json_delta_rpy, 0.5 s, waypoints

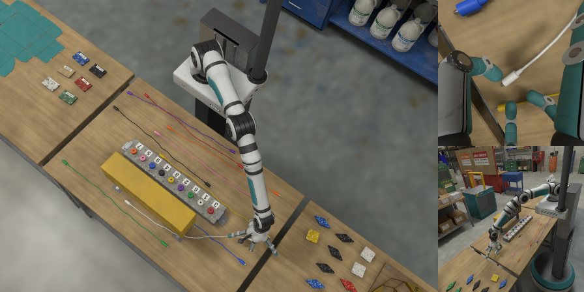R 423 589 33, 10 4 -99, -95 -28 -10, 47, tips 0 -32 133, 110 -36 132, 18 25 133, -18 25 133, -112 -36 129. Base. Camera 937 642 1965, -37 -22 -90, -61 79 6

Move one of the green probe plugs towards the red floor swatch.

{"arm": {"position": {"x": 0.7, "y": -1.2, "z": 92.9}, "rotation": {"roll": -0.1, "pitch": 0.1, "yaw": 0.0}, "grip": 0.31, "thumb": {"thumb_x": 0.0, "thumb_y": -1.1, "thumb_z": 0.3}, "index": {"index_x": 3.7, "index_y": -1.2, "index_z": -3.7}, "middle": {"middle_x": 0.9, "middle_y": 1.5, "middle_z": 0.4}, "ring": {"ring_x": -0.9, "ring_y": 1.5, "ring_z": 0.3}, "little": {"little_x": 0.4, "little_y": -0.4, "little_z": 0.2}}, "base": {"forward": 0.0, "left": 0.1, "turn_left": 0.0}}
